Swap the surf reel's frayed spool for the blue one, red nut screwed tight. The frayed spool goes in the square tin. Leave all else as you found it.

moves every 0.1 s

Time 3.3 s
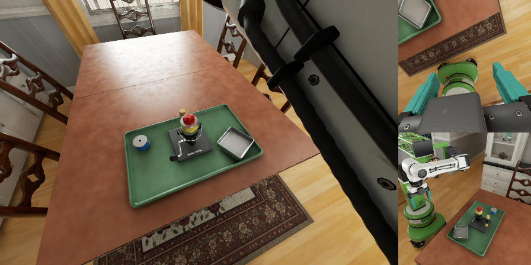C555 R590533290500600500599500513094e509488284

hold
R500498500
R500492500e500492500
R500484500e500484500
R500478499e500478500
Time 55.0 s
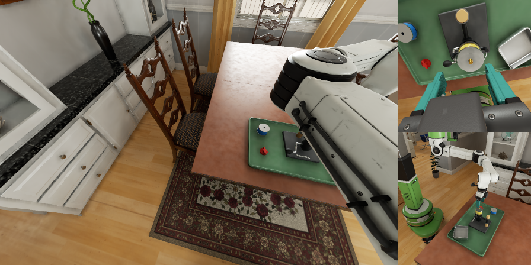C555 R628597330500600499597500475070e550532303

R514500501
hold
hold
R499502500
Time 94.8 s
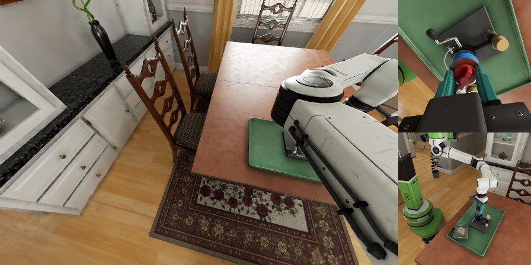C555 R631606330500600500554500584037e554543301

R500499499500550500500e500495501
R500499499500556500500
R500499499500557500500e499494501
R500499499500557500500
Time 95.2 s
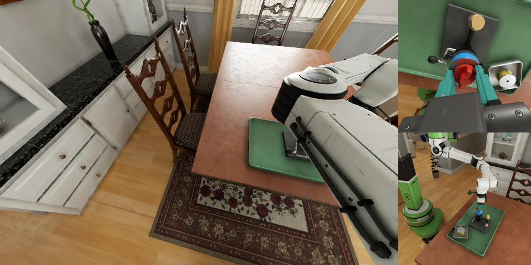C555 R631606330500600500597500522037e554541301

R500499499500557500500
R500499499500557500500e501496501
R500499499500557500500
R500499499500557500500e500495501
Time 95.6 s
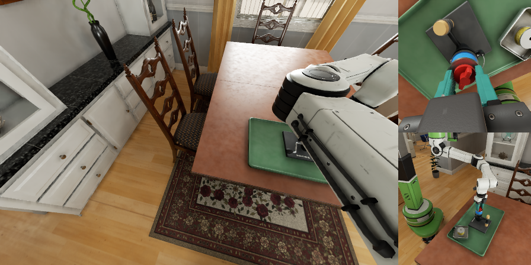C555 R631606330500600500576500435037e554540302

R500499499500557500500
R500499499500557500500e501496501
R500499499499557500500
R500499500500557500500e499497500
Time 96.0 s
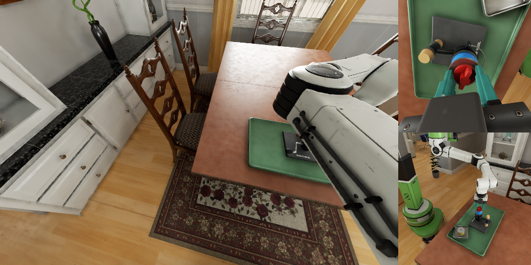C555 R631606330500600500504500400037e554538302

R500499500500557500500
R500499500500557500500e501495501
R500499500500557500500
R500499500500557500500
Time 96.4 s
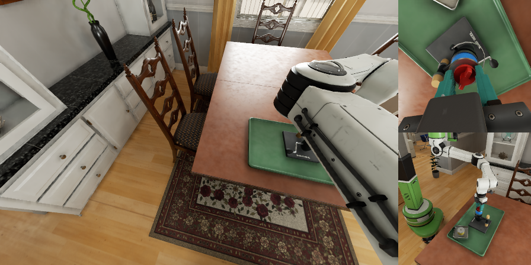C555 R631606330500600500429500429037e554537302

R500499500500557500500e499497500
R500499500500557500500
R500499500500557500500
R500499500500557500500e500498500
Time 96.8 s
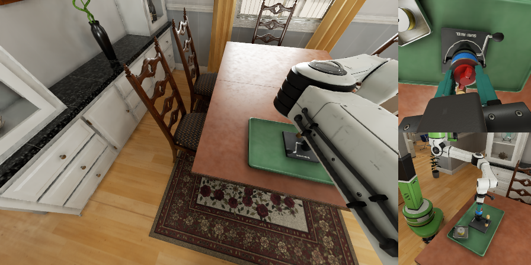C555 R631607330500600500400500504037e554537302

R500499500500556500500
R500499500500550500500e502495501
R500499500500541500500
R500499500500525500500
